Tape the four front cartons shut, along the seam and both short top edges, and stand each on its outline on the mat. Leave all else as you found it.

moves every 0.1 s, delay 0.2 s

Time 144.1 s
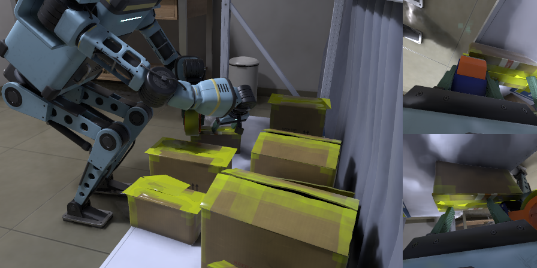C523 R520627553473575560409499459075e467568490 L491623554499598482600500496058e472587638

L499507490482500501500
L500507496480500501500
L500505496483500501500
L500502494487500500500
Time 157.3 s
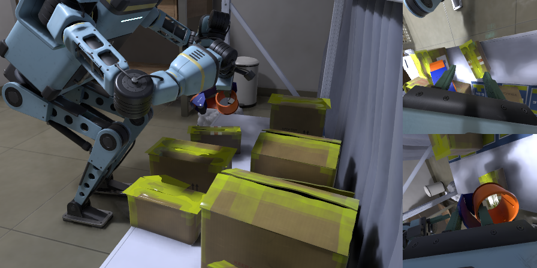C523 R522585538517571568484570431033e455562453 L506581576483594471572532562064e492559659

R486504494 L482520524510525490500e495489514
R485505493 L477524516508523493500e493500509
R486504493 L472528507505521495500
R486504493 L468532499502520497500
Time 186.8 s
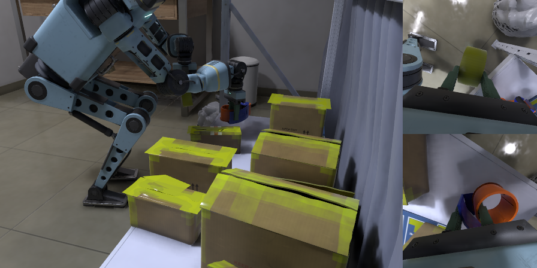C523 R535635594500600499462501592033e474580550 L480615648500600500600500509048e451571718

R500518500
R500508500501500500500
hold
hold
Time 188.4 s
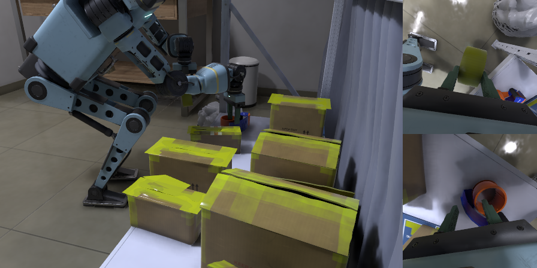C523 R535634594501600500462500592054e473581550 L480615648500600500600500509048e451571718

R491472489505493497540
R482477478508487495540
R475478472510483493532e477520455
R473476470512481492500
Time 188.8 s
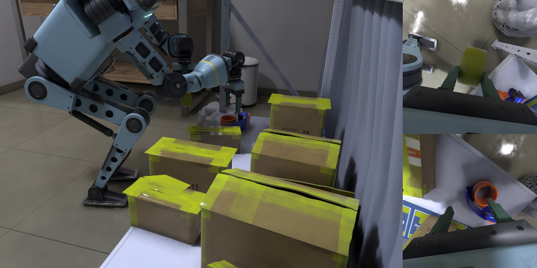C523 R533620591503600505455497589086e472582546 L480615648500600500600500509048e451571718

R471475467513480492500
R471475467513480492500e474506445
R471474468513480492500e477497438
R470472471514479491500e477489435
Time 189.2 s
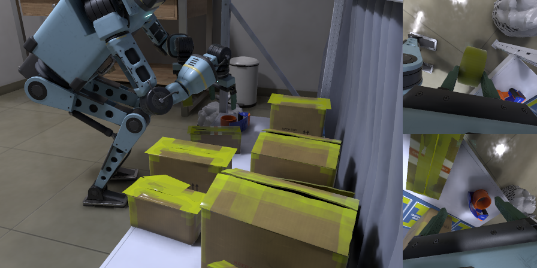C523 R520609577512596525431490571110e460590526 L480615648500600500600500509048e451571718

R470471480516476490500e474489445
R471472491517474490500
R472472503518472489500
R473471512520470487500
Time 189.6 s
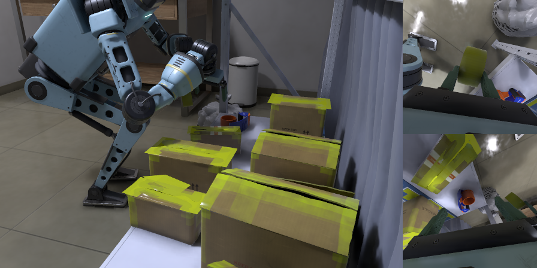C523 R507597567513586549409490541110e450587500 L480615648500600500600500509048e451571718

R480478511516477490500 L508497486498507497500
R491490505507490495500 L519494465494517493500
L526492452491523491500
L528491449490524490500
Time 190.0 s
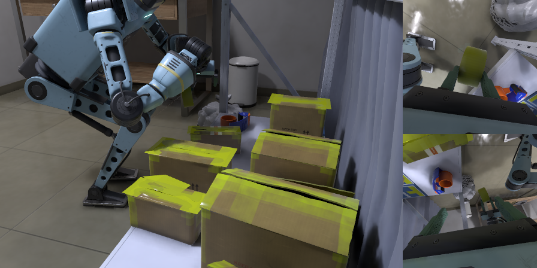C523 R497586571502571571400500503110e442585492 L482614643503600497600497501048e452572717

L528490448490525489500
L527490448490525489500
L524489451490526489500
L520489455489528488500
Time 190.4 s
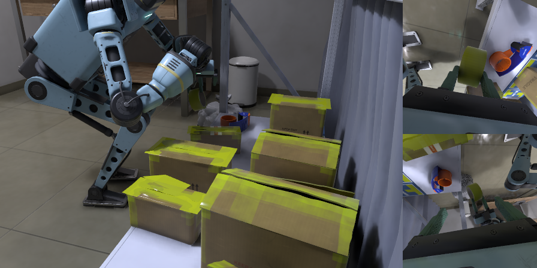C523 R497586571502571571400500503110e442585492 L494610620513597479592480466048e463577704

L514488462488529487500
L509488469488530487500
L502487477488532487500
L496487484487534486500
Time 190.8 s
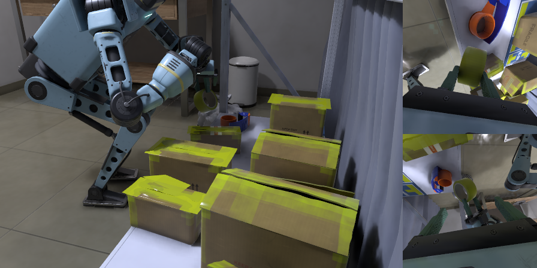C523 R497586571502571571400500503110e442585492 L502606602516589457565458437048e472576697

L492486488486535485500
L491486491486536485500
L493489494489527489500
L497495498495511495500
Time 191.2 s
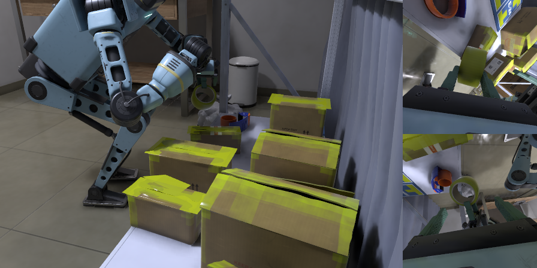C523 R497586571502571571400500503110e442585492 L499600594505576435515435426048e474571702

hold
hold
hold
hold
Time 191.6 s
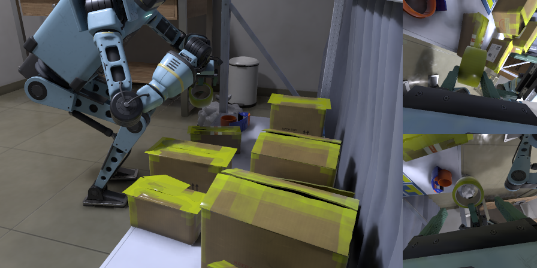C523 R497586571502571571400500503110e442585492 L498598593498571429498429429048e475568704

R501511512494500500500
R503521524488499501500
R502522524488499501500
R501518517493500500500 L500499500
R500516513497500500500
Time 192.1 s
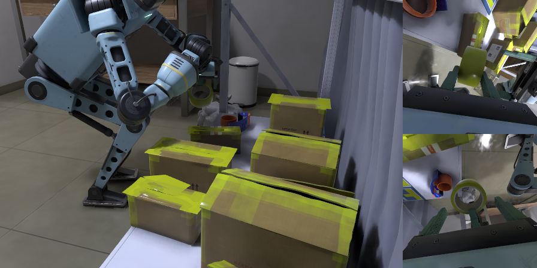C523 R498592577501578563400500503110e447586496 L498598593498571430498429429048e474568704

R500514511499500500500
R500514510
R500513509
R500507506
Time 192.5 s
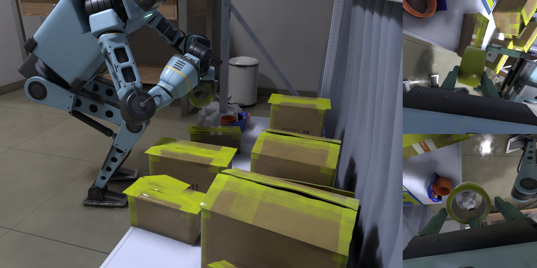C523 R498599583501581559400500503110e449588501 L498598593498571430498429429048e475568704

hold
R500500500
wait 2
R501500499
R502500500500500500460
R502500500500500500460
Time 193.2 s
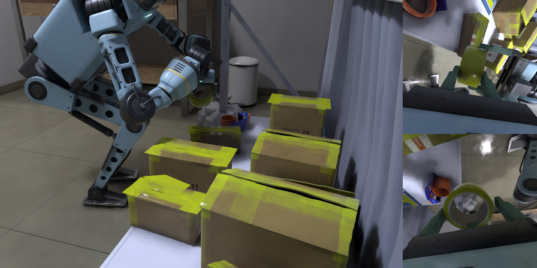C523 R498602585501581559400500503110e448589503 L498598593498571429498429429048e475568704

R500500500500500500460
R500500500500500500490
R500500500500500500490
R500500500500500500490
hold
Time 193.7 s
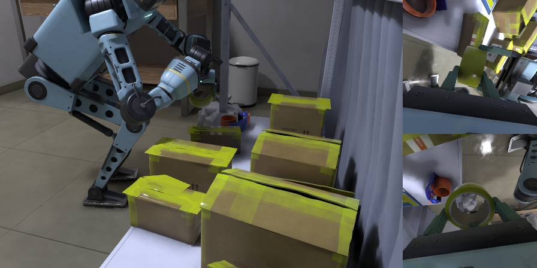C523 R499602585502581559400500503099e448589503 L498598593498571429498429429048e475568704

hold
hold
hold
L500499500500500500526
L500499499
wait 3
L500498502
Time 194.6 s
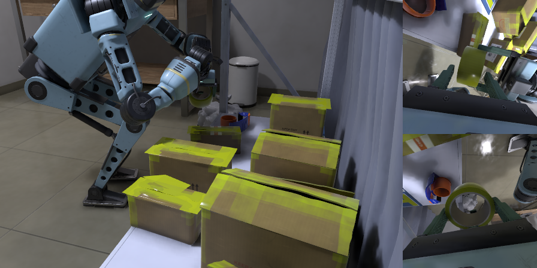C523 R499602585501581559400500503099e448589503 L498598593498571429498429429074e475568704

L500488512
L501477523
L501472528
L500476527500498501500
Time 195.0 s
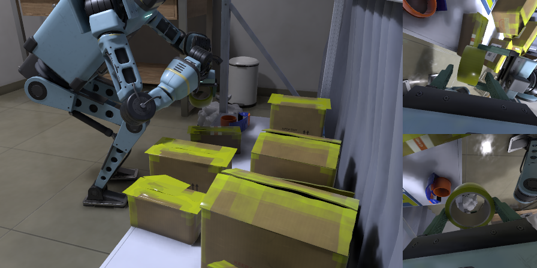C523 R499602585501581559400500503099e448589503 L498596595498571430498429429074e475567706

L498500527505485507500
L496526527510470513500
L494537527511464515500
L493538527512462515500
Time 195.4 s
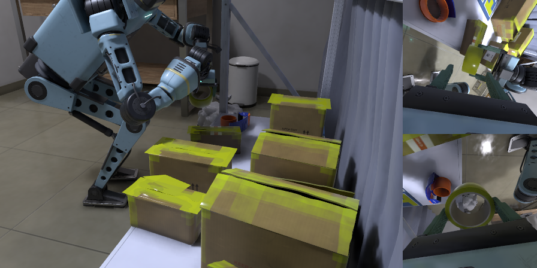C523 R499602585502581559400500503099e448589503 L498588607502573432508432427074e471560716

L493538528513462516500
L492538528512462516500
L491538528512462516500
L490537528512462515500
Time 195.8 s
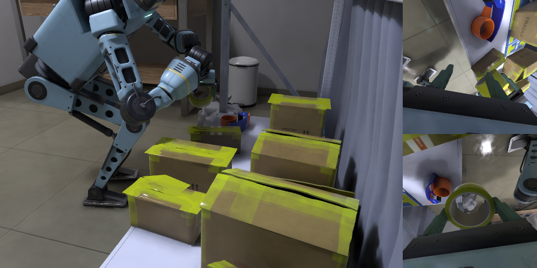C523 R499602585502581559400500503099e448589503 L495605619517587453562453437074e461566718

L490537529513462515500
L489536528512463516500
L488536528512462516500
L488533526512465514500
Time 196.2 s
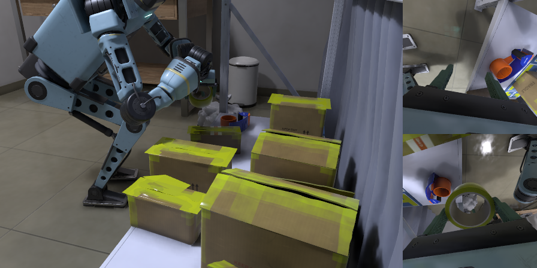C523 R499602585502581559400500503099e449589503 L491621632515597480596481478074e455573715

L493520516507479509500
L498507505502493503500
L500500500
hold
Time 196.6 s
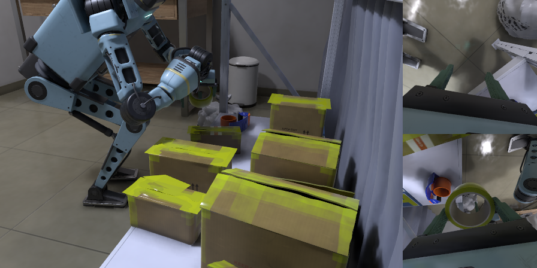C523 R499602585502581559400500503099e449589503 L487634642500600500597500524074e451578711

hold
hold
R516500511490494498500e530496520
R532501522480488496500
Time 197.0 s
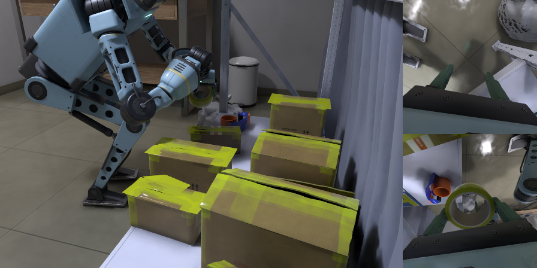C523 R499602585502581559400500503099e449589503 L487634642500600500597500524074e451579710

R539499527477486496500
R537499526477486496500e562467541
R537499524478487495500e556460538 L500500500
R535501521480488495500e544462540
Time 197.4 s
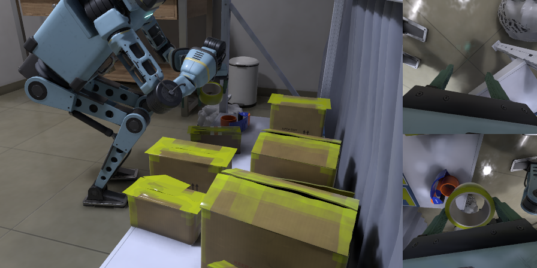C523 R512602594497594534401502485099e469584517 L487634642500600500597500524074e451579710

R530506517483490497500
R522513513487492497500
R514522509493495498500
R507528505497498499500
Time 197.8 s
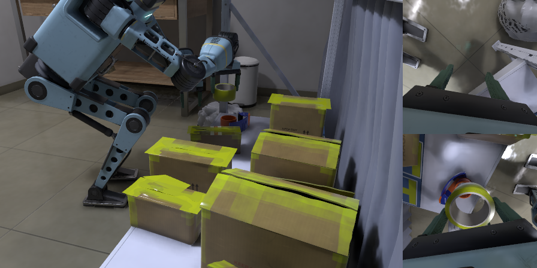C523 R526605603498600505405500468099e488568534 L487634642500600500597500524074e451579710

R502532501499499499500
R500531500
R500520500
hold
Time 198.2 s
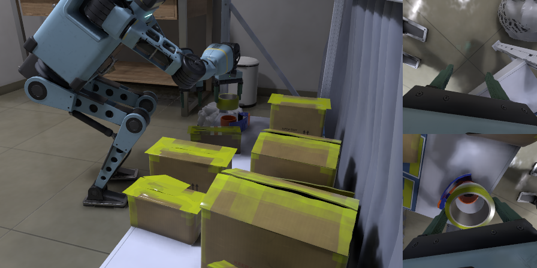C523 R529617605500600500407500464099e488567540 L487634642500600500597500524074e451579710

hold
hold
R503507499
R505514500
R503516501
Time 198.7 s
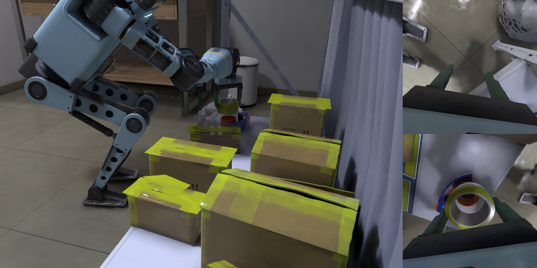C523 R529620605500600500407500464099e487569541 L487634642500600500597500524074e451578710

R501513501
R500508500
hold
hold
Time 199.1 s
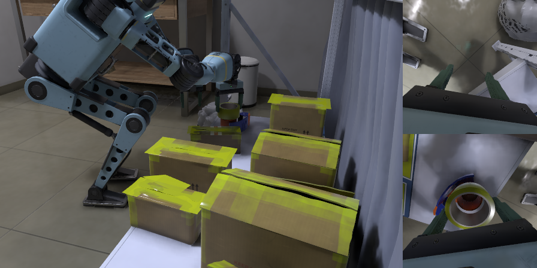C523 R531627605500600500407500464099e486570542 L487634642500600500597500524074e451578710

hold
hold
R500502499
R500503500
R500504500
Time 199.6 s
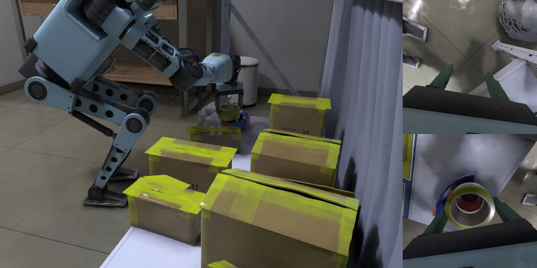C523 R531628605500600500407500464099e486570542 L487634642500600500597500524074e451578710

R500503500
R500503500
R500504500
R500504500
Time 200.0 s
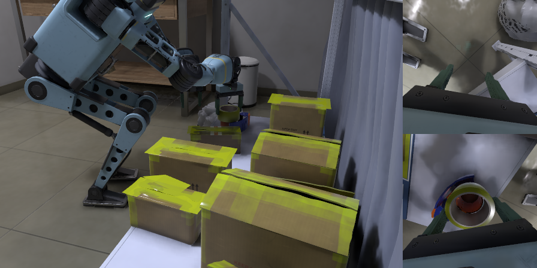C523 R531629605500600500407500464099e486570543 L487634642500600500597500524074e451578710

R500503500
R500503500
R500503500
R500503500
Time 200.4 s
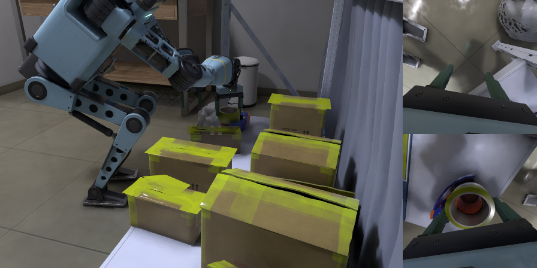C523 R531631605500600500407500464099e485571543 L487634642500600500597500524074e451578710

R500504500
R500504500
R500503500
R500503500
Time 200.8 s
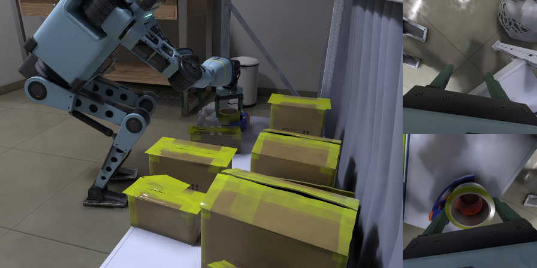C523 R531633605500600500407500464099e485571543 L487634642500600500597500524074e451578710

R500504500
R500504500
R500503500
R500503500
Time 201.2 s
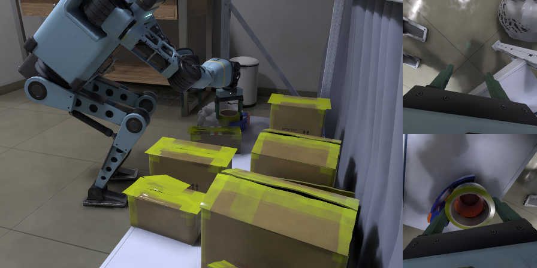C523 R531635605500600500407500464099e484571544 L487634642500600500597500524074e451578710

R500504500
R500504500
R500503500
R499503500
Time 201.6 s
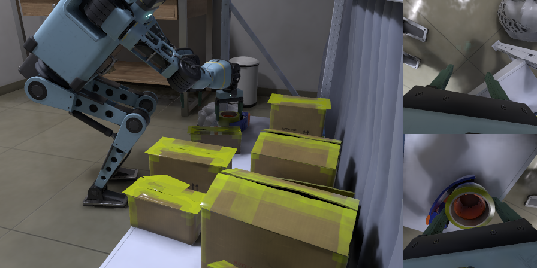C523 R531636605500600500407500464099e484572544 L487634642500600500597500524074e451578710

R499503500
R500503500
R500503500
R500504500
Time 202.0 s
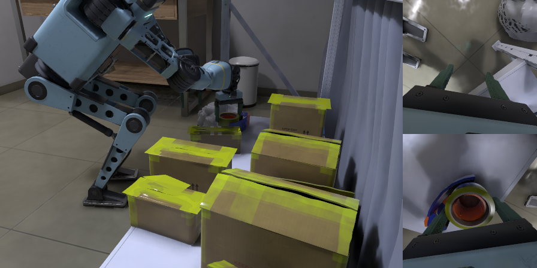C523 R530638605500600500407500464099e484572545 L487634642500600500597500524074e451578710

R500504500
R500503500
R500503500
R500503500
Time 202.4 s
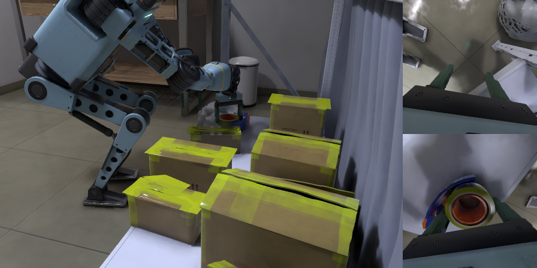C523 R530640605500600500407500464099e483572545 L487634642500600500597500524074e451578710

R500502500
hold
hold
R501500500
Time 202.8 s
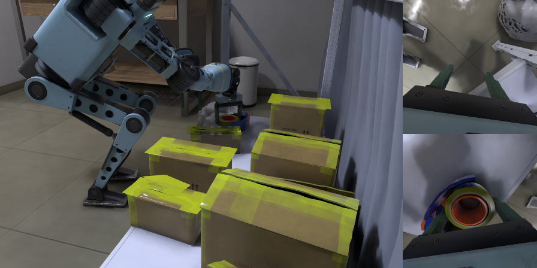C523 R530641605500600500407500464099e483573546 L487634642500600500597500524074e451578710

hold
hold
R500501500
R500504500
R500506500
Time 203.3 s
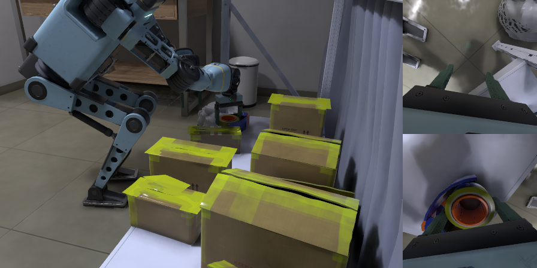C523 R531641605500600500407500464099e483573546 L487634642500600500597500524074e451578710

R500508500500500500500
R500511499
R500514499
R499515499
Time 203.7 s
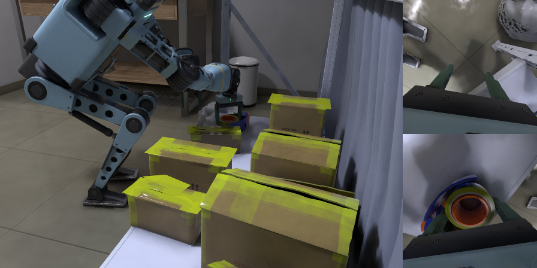C523 R531642605500600500407500464099e483572547 L487634642500600500597500524074e451578710

hold
R499516499
hold
hold
R499515499
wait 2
R500516499
R500518499
R499519499
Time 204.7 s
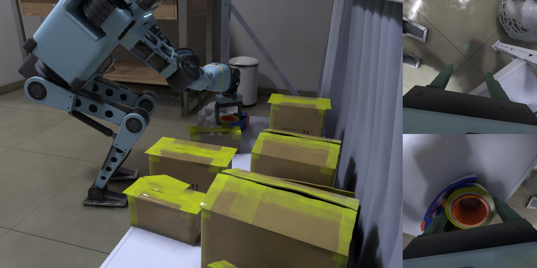C523 R531642605500600500407500464099e483572547 L487634642500600500597500524074e451579710

R499519499
hold
hold
R500520499
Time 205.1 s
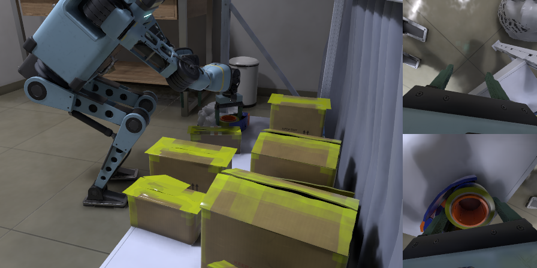C523 R531642605500600500407500464099e483572547 L487634642500600500597500524074e451578710

hold
hold
hold
R499519499
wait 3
R500504499
R499506499500500500510
R499507499500500500508
hold
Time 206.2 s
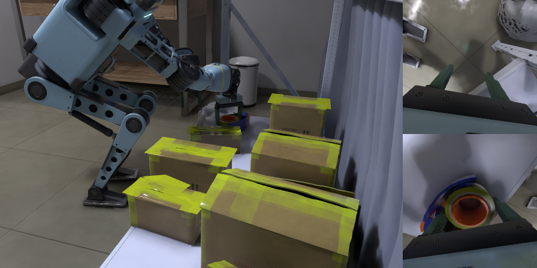C523 R531642605500600500407500464099e483572547 L487634642500600500597500524074e451579710

hold
hold
hold
R500498500
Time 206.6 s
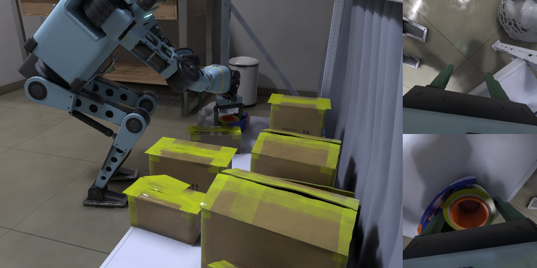C523 R531644605500600500407500464107e483573547 L487634642500600500597500524074e451579710

R500486500
R500473500
R500469500500501500500
R500473499500504500460
R500478498500512500460
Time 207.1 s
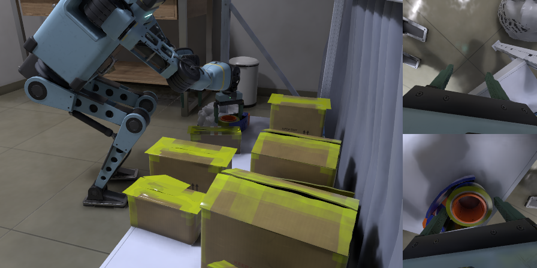C523 R531637605500600500407500464107e484572545 L487634642500600500597500524074e451578710

R501483496500520500460
R501488495500524500470
R501492495500524500500
R502494495499524500500
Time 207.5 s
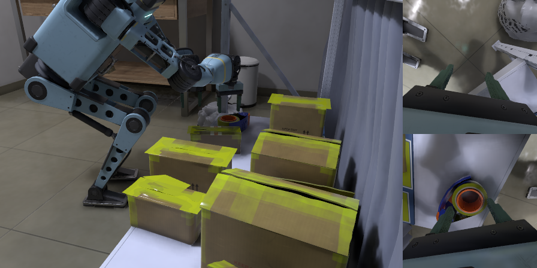C523 R531627604501600500402501481070e485572542 L487634642500600500597500524074e451578710

R502494495499526500500
R501493493500532499500
R502492491500538499500
R503491491499542499500
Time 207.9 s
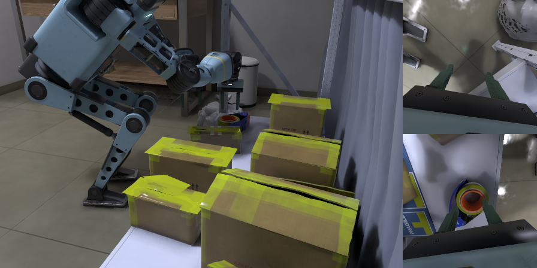C523 R532623601501600499402501520054e483573542 L487634642500600500597500524074e451578710

R502492492499543500500
R502492491500542500500e495505503
R502492491499539499500e495504503
R501495495499524499500e497502503
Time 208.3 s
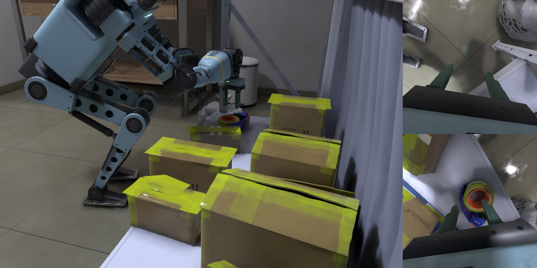C523 R533619597501600498432502573054e480576543 L487634642500600500597500524074e451578710

R500498499500509500500
hold
hold
R502518500500498500500
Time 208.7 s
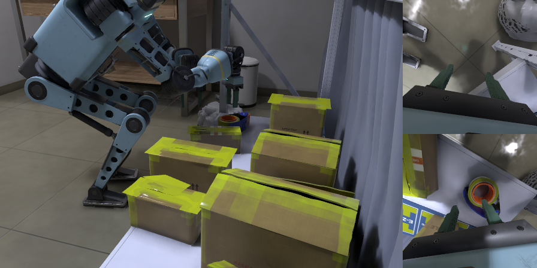C523 R533617595501600497464503593054e479577544 L487634642500600500597500524074e451578710

R504534500
R503537500
R502532500500499500500
R501529499
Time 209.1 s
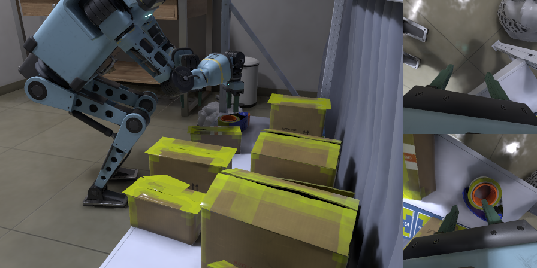C523 R534625595501600497463503593054e478578545 L487634642500600500597500524074e451578710

R500528499
R500527499
R500525499500500499460
R500515499500500499460
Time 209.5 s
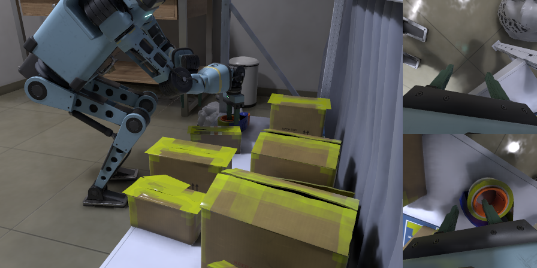C523 R535638594500600497462503593054e476579547 L487634642500600500597500524074e451578710

R500504500500500500460
R499501500500500500490
R499502499499500500490
R499501499499500501490
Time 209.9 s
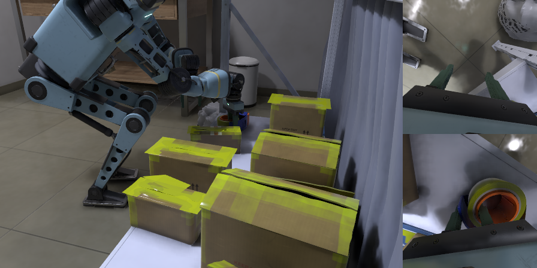C523 R535645595501600497462503593033e475579548 L487634642500600500597500524074e451578710

R499501499499499501490
R499501499498499500500
hold
hold
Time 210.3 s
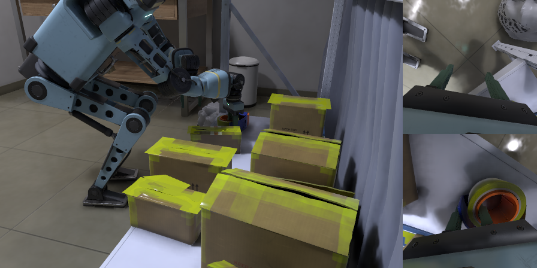C523 R535645594501600498462502593033e475579548 L487634642500600500597500524074e451578710

hold
R500487499
R500471499
R501459502
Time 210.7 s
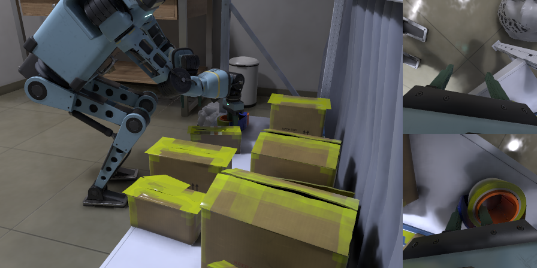C523 R534644594501600497462503593033e475579548 L487634642500600500597500524074e451578710

R500455501
R501453501501500500500e509493493
R501454501501499500500
R501460501501493498500
